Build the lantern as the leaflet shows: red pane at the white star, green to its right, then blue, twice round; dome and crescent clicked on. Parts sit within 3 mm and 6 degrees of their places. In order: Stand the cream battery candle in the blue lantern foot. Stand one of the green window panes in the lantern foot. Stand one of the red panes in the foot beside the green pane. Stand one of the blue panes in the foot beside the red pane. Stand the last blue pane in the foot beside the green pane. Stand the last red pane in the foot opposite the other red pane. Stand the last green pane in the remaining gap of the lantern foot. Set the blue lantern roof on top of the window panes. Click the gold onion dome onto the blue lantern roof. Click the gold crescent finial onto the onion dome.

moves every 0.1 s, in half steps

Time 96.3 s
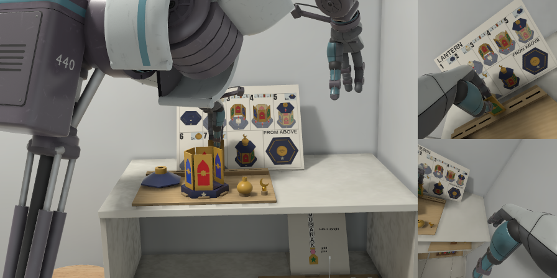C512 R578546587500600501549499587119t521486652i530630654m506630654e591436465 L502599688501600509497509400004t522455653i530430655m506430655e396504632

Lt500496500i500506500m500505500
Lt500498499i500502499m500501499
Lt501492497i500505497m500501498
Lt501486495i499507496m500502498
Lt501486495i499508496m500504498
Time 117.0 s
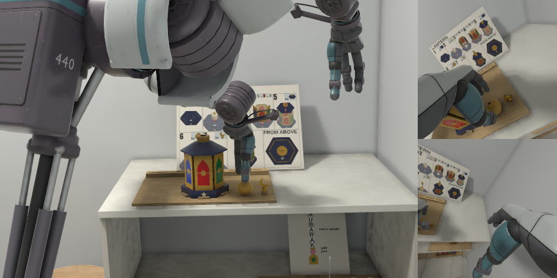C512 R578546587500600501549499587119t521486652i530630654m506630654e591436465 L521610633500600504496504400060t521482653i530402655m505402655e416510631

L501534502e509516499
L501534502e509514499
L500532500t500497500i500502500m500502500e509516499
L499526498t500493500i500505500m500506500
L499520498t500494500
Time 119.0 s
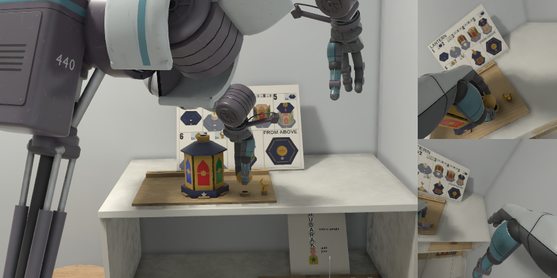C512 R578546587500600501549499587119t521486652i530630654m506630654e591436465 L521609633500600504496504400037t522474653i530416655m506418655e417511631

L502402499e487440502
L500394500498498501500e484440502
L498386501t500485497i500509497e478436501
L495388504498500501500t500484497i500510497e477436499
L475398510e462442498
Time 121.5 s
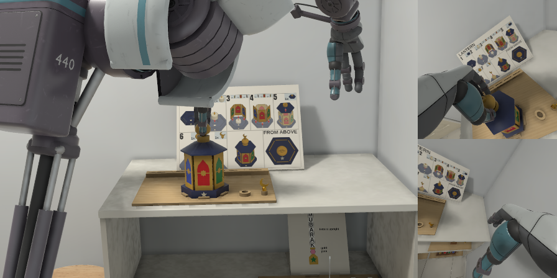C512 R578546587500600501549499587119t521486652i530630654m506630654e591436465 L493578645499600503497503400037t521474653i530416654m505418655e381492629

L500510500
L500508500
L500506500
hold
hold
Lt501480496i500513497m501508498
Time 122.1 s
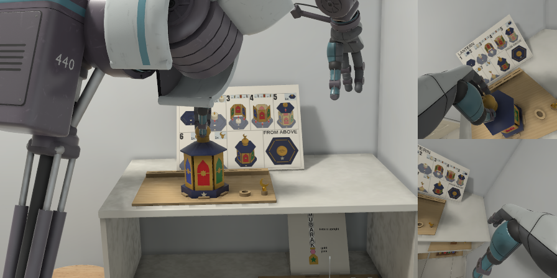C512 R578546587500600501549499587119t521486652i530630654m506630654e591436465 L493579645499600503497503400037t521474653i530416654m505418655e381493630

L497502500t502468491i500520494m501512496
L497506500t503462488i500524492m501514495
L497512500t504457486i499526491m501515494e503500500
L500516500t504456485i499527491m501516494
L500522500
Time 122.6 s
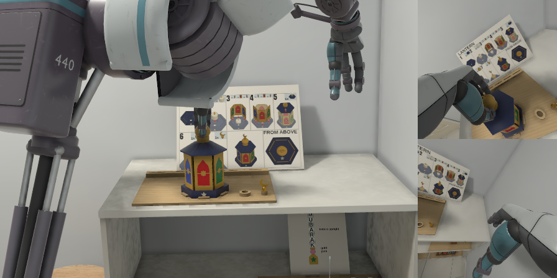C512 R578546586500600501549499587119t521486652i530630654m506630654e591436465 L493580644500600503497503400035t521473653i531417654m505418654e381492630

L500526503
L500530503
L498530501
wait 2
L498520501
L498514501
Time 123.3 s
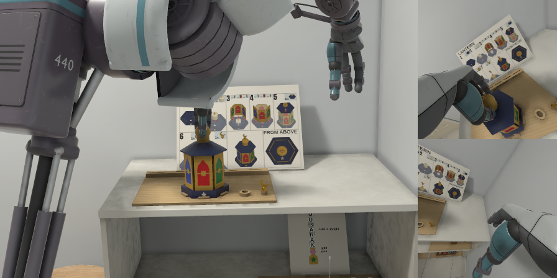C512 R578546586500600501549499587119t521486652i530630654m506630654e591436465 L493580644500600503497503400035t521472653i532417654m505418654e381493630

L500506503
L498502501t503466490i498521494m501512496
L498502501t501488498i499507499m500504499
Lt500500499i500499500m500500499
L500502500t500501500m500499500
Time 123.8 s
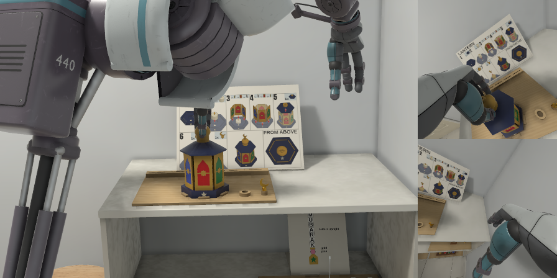C512 R578546587500600501549499587119t521486652i530630654m506630654e591436465 L492580645499600503497503400037t521474653i531416655m505417655e381493630

hold
Lt500499500i500499500m500499500
Lt500501500i500497500m500497500
Lt500504500i500493500m500491500
Lt500508500i499489500m500487500
hold
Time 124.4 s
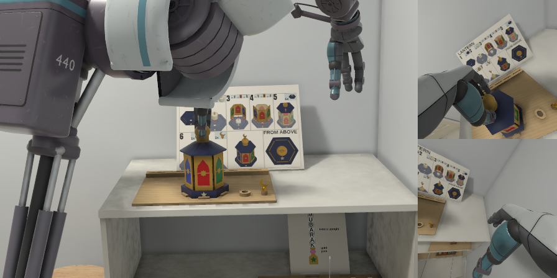C512 R578546587500600501549499587119t521486652i530630654m506630654e591436465 L492580645499600503497503400047t521478653i532410655m505410655e381493630

Lt501503500i499495500
Lt501500500
hold
Lt500499500i499500500
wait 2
L500484500e503486498
L500466500e495476496
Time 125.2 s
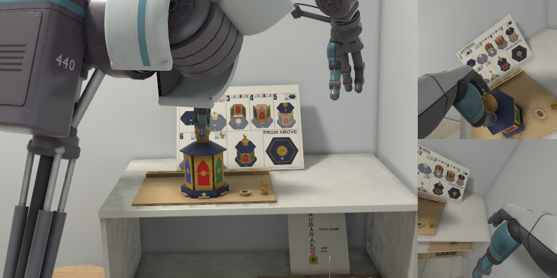C512 R578546587500600501549499587119t521486652i530630654m506630654e591436465 L492578645499600503497503400059t521482653i530403655m505402655e381492629

L506446498e499470496
L514446495e508472497
L533454491
L548470488
L548488485
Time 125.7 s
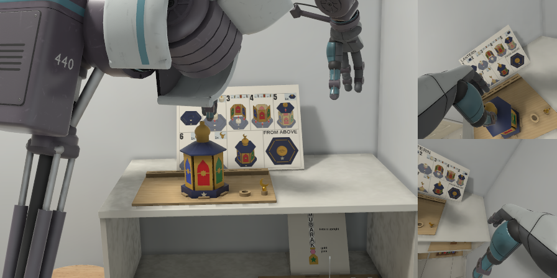C512 R578546587500600501549499587119t521486652i530630654m506630654e591436465 L499567643499600502497502400059t521482653i530403655m505402655e385486629

L539494489
L522496494
hold
hold
hold
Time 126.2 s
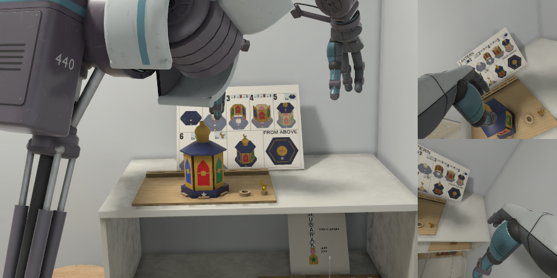C512 R578546587500600501549499587119t521486652i530630654m506630654e591436465 L503566642499600503497503400059t521482653i530403655m505402655e391486630

Li500499500
Lt500503501i499495501m500506497
Lt500513502i497484502m501525485
Lt500524500i494477500m502540461
Lt500527498i493478498m502533450
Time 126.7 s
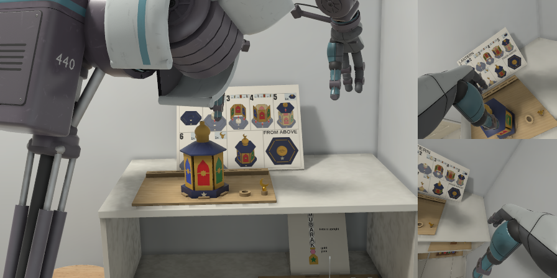C512 R578546587500600501549499587119t521486652i530630654m506630654e591436465 L503566642499600503497503400069t521499654i525383656m507437627e391486630

Lt500520497i495483496m502517461
Lt500510498m501502480
Lm501501490
hold
L503502500500498500500t500499501i500502501
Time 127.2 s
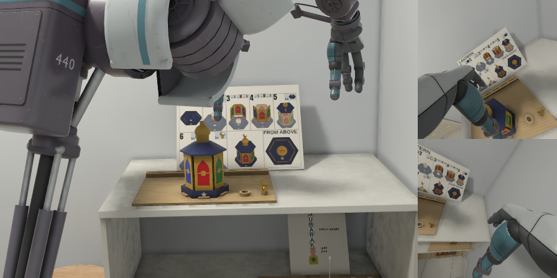C512 R578546587500600501549499587119t521486652i530630654m506630654e591436465 L503566642499600503497503400084t521514652i522374654m509445594e391486630

L514510495501498504500t500495501i500505500
L529520489501496509500t500492501i500508500e560494501
L545532484502496513500t500489501i500510500
L559538479505494516500t500488501i500510500
L567550476504492519500i500510500
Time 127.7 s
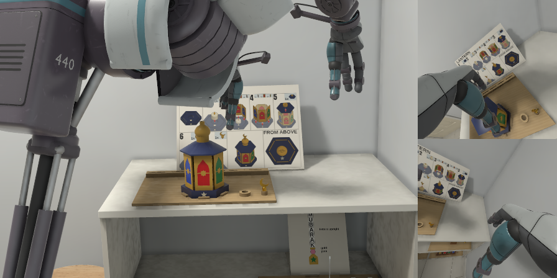C512 R578546587500600501549499587119t521486652i530630654m506630654e591436465 L513573638489599504501504400062t522499656i522389655m509446593e406487630

L571558475504492522500i500510500e635524486
L570570477505492524500t500498498i500510500e640532478
L566576479508492524500t500495499i500511500e635542471
L557582483506492522500t500492500i500511500e620552467
L549584489505492521500t500490500i500511500e607556464
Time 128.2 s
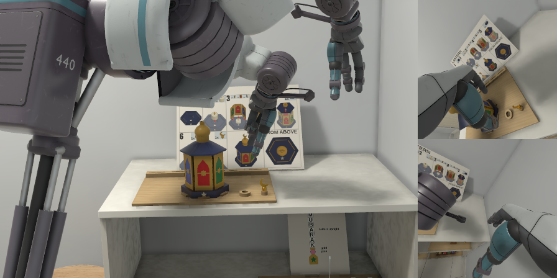C512 R578546587500600501549499587119t521486652i530630654m506630654e591436465 L528592633469595505507508401046t522492653i522405655m509446593e440496625

L535580494504492519500t500489500i501511500e589554465
L526570496505494516500t500489500i501511500
L517554500504496512500t500490500i501511500
L513542501504498509500t500489500i501510500
L507524500t500489500i501505500
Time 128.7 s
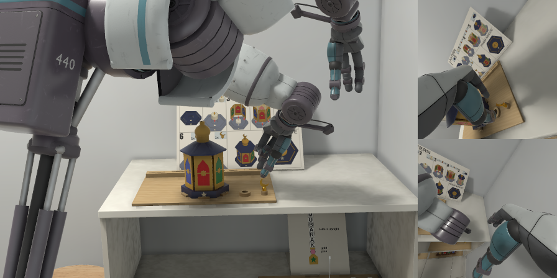C512 R578546587500600501549499587119t521486652i530630654m506630654e591436465 L533606633457590506511512401024t521477653i523420655m509446593e457508618

L503510498501500502500t500489500i500504500
Lt500489500
L498500501i499500500
Lt501490497i502511497m500500498
L500502500t500499500i500501500m500500499
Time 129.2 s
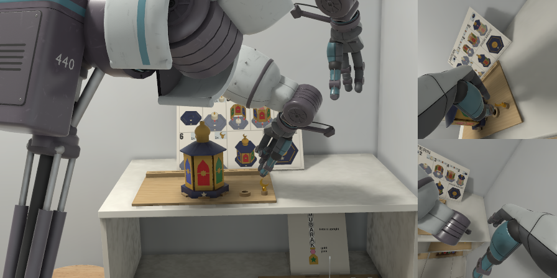C512 R578546587500600501549499587119t521486652i530630654m506630654e591436465 L534607633456590506510512401002t522460652i524429654m509446592e458509617

L498514497500498500500t500498500i500498500
L496528495500496500500t500492498i501505498m500500499
L498538497500496500500t499500500i499498500m500500501e508522494
L500538500500496497500t500499500i500499500e512520493
L501534502t501493499i501505499m500500498
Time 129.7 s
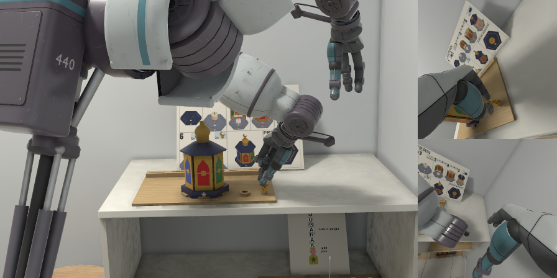C512 R578546587500600501549499587119t521486652i530630654m506630654e591436465 L533615632457590505514512402002t522458652i524427654m509446593e459513616

L500528500t502484495i503515495m500501496
Lt501486496i502513496
L500504500500500500500t499509502i498490503m500500503
Lt500505502i499494502m500499503
Lt501493498i501507498m500499500
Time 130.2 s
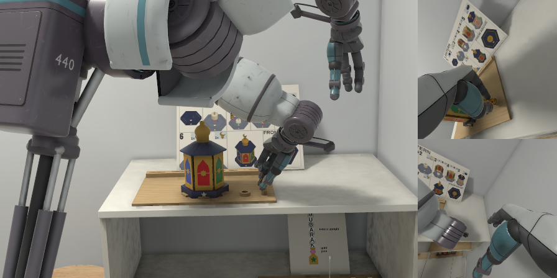C512 R578546587500600501549499587119t521486652i530630654m506630654e591436465 L533618632457590505514512402000t522456652i524427654m509446592e460516616

Lt503477492i504522491m500500496
Lt503475490i504524490
Lm500500496
Lm500500496
Lm500500496
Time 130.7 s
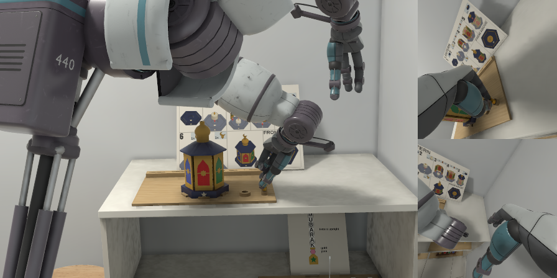C512 R578546587500600501549499587119t521486652i530630654m506630654e591436465 L533617632457590505514512402000t521450651i525433653m509446586e460516616

Lt504479492i504521491m500500496
Lm500500496
hold
Lt504479491i504521490m500499497
hold
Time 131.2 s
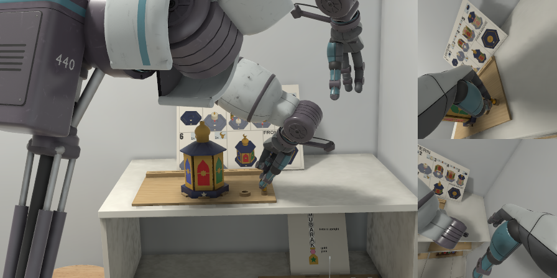C512 R578546587500600501549499587119t521486652i530630654m506630654e591436465 L533617632457590505514512402000t521450651i526433653m509445580e460516616

hold
L502482499
L500460497
L497434500
L491422501e482448513
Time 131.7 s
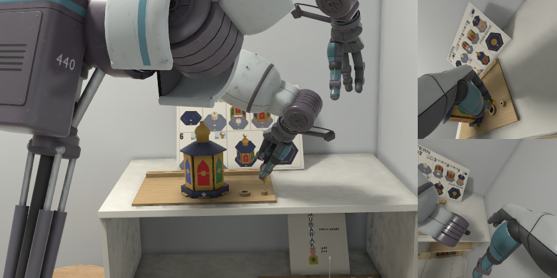C512 R578546587500600501549499587119t521486652i530630654m506630654e591436465 L533608632457590505514512402000t521449651i527433653m509445580e458512617

L482410506503500500500e472436516
L470402507504500499500e461430518
L461398508e451430521
L455398513502500499500e444428521
L452400512503500500500t506479491m500500499e441428518
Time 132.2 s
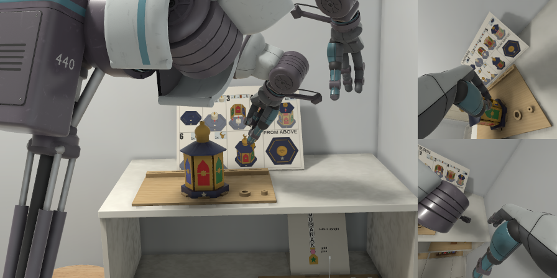C512 R578546587500600501549499587119t521486652i530630654m506630654e591436465 L526586634458591508513515402000t521449651i527433653m509445580e447494622

L451400514e451396504
L442406515503498500500e454374491
L431414518e441388494
L416436521503498500500e422428505
L407462525e409462514
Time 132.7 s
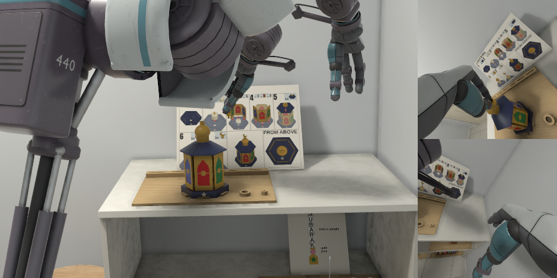C512 R578546586500600501549499587119t521486652i530630654m506630654e591437465 L507563638459591511514518403000t521449651i527433653m509445579e432470622

L411478528502500499500e412476515
L422496522e422490512
L442512515e450502509
L464518509501500502500e470506507
L485512503e490504503
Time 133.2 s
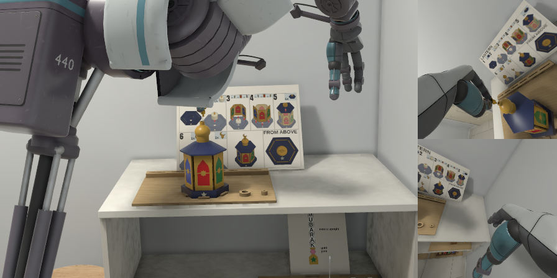C512 R578546587500600501549499587119t521486652i530630654m506630654e591436465 L491563643460591512513519403000t521449651i527433653m509445579e415467625

L496506501
Lt506479491
hold
hold
L503506500506500501500
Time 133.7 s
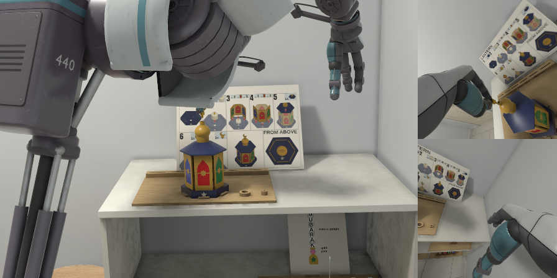C512 R578546587500600501549499587119t521486652i530630654m506630654e591436465 L491564643460591512513519403000t522449651i527433653m509445579e414468625

L504508502510500500500
L503510500
L503508500504500499500t507479491
L500508500
L498506501
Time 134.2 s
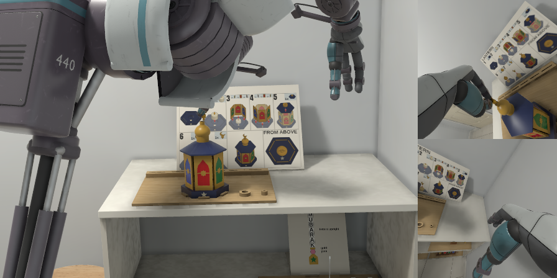C512 R578546587500600501549499587119t521486652i530630654m506630654e591436465 L492566643460590517513524404000t523450651i527433653m509445579e417469625

L497504502
L497504502
L497502502
L497502502
L498502501
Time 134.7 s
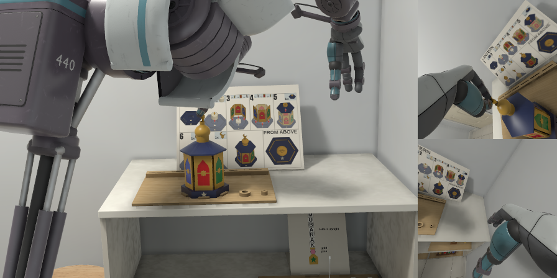C512 R578546587500600501549499587119t521486652i530630654m506630654e591436465 L491566644460590517513524404000t523450651i527433653m509445579e416469625

L500504500
hold
L500504500
L500504500
hold
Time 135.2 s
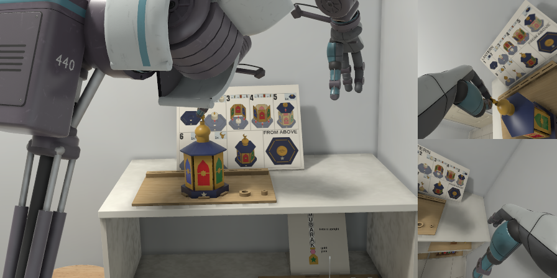C512 R578546587500600501549499587119t521486652i530630654m506630654e591436465 L491567643460590517513524404000t523449651i527433653m509445579e416470625

hold
L500498500
L500492500
L500488500
L500486500
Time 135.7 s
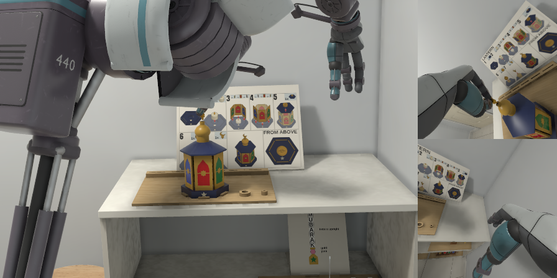C512 R578546587500600501549499587119t521486652i530630654m506630654e591436465 L491565643460590517513524404000t523450651i527433653m509445579e416469625

L500490500
hold
hold
hold
L503504498501500504500t507479491
L504506495e522496496
